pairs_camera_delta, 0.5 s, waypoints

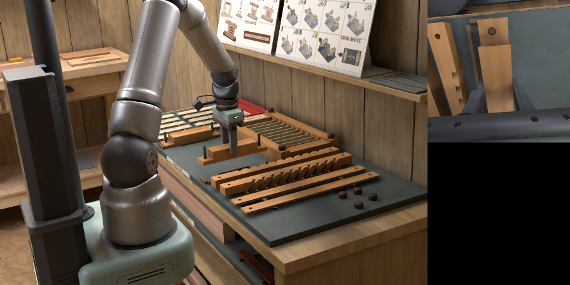R 46 15 1613, 8 94 33, -42 -27 87, 39. Base. Camera 640, -8 -94 -33

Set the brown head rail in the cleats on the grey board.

position x=+12 y=+38 z=-8 rotation rx=-0.2 ry=+0.0 rz=+0.0 grip=-10 | base forward=+0 left=+0 turn_left=+0.0
